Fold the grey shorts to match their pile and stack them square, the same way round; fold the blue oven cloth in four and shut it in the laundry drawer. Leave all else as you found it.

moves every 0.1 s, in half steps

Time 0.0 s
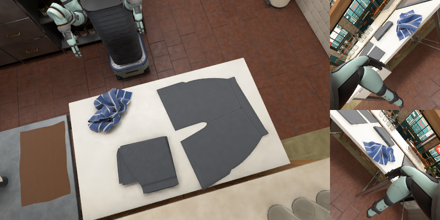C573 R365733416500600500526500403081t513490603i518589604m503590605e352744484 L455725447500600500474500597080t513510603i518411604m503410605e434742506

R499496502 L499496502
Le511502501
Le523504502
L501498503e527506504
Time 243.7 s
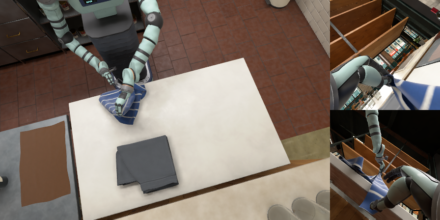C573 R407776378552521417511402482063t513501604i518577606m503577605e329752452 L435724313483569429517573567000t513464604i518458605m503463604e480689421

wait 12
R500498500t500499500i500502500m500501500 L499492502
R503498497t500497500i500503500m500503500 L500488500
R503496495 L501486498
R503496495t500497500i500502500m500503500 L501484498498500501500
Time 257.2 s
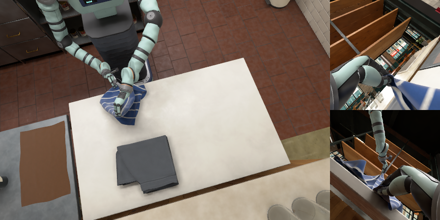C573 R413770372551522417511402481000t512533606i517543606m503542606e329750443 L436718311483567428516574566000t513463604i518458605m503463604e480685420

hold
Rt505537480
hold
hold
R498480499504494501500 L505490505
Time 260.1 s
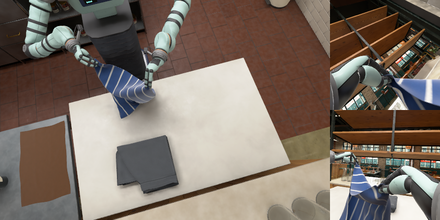C573 R414686364580553473502452412000t513537605i518543606m504544606e314712401 L478674330476558422516582555000t513464604i518458605m503463604e516665446

R501434496522508487500e533466470 L530456519
R501436496522510489500 L530456519498502499500
R501438496520510489500 L530458519498502499500
R501438496520512489500 L526458517498502501500
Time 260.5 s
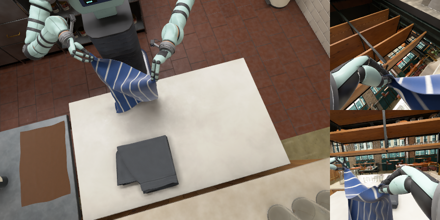C573 R415674363583550476493466406000t513537605i518543606m504544606e321705395 L484666333475557422517582554000t513464604i518458605m503463604e519663451

R501442498519512491500 L524460517498502501500
R501446498517512490500 L522462516
R501450496517512490500 L522462516498502499500
R501452498517512490500 L519464513498502501500
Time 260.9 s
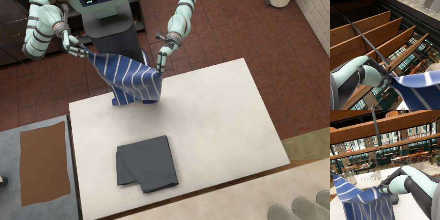C573 R416661362585547476482482403000t513537605i518543606m504544606e329696390 L491657337473556421518583553000t513464604i518458605m503463604e521662454

R499454498515510492500 L517468513
R499458498514510493500 L515470512498500499500
R500460500512510493500 L513470512498502499500
R500464500510510492500 L511472511
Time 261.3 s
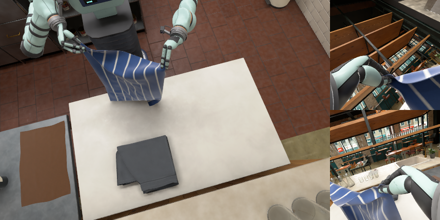C573 R416653361586545474475493404000t513537605i518543606m504543606e333687387 L494652338472555421518584552000t513464604i518458605m503463604e521660456

R498470499510510494500 L509476511
R498480501507506496500 L506484508498500499500
hold
hold
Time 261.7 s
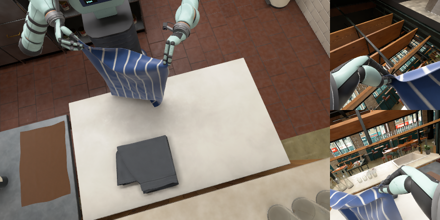C573 R416648360586543473469500405000t513537605i518543606m504543606e335683387 L497648340472554421518584551000t513464604i518458605m503463604e522659457

hold
hold
L495496503
L493496502
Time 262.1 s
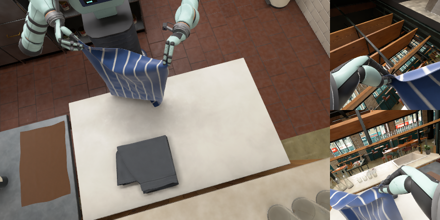C573 R416648360586543472469500405000t513537605i518543606m504543606e335683387 L497648340472554421518584551000t513464604i518458605m503463604e522659457

R495496503
hold
R497498503
R497498503
